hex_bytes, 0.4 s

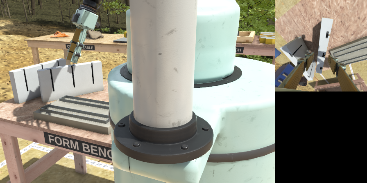R -343 274 1333, -36 91 -22, 51 0 -86, 67. Base. Camera 1185, -1 33 94, 100 3 0

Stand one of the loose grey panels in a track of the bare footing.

82580885F8008008009E8800800800
